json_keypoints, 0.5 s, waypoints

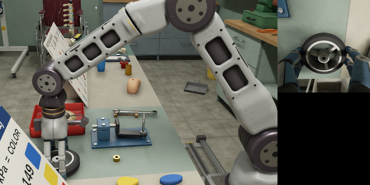R 882 -116 21, 0 0 -100, 1 100 0, 112, tips 19 -64 148, 18 64 147, -18 64 147, -18 -63 147. Camera 805 630 551, -18 -90 -39, -98 18 4
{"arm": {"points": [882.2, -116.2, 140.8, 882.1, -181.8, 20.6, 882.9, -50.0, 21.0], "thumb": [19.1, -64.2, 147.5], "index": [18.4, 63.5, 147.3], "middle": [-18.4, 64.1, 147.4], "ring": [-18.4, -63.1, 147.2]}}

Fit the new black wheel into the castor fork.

{"arm": {"points": [881.5, -116.4, 195.6, 881.5, -174.4, 75.4, 882.2, -57.6, 75.8], "thumb": [18.7, -32.8, 149.4], "index": [18.4, 15.5, 145.4], "middle": [-18.4, 16.3, 146.7], "ring": [-18.4, -15.0, 145.9]}}
